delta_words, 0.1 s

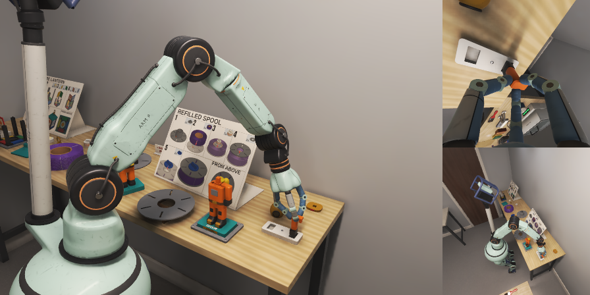R 231 617 934, 32 92 -21, 77 -38 -51, 17, tips 0 -16 146, 14 7 147, -15 8 147. Base. Camera 1550, 0 39 92, 100 -1 0

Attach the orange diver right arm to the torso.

R left 20 up 33 away 11 tipaway 1 ccw 1 tipright 2 close 15t500505498i490496495m510496496
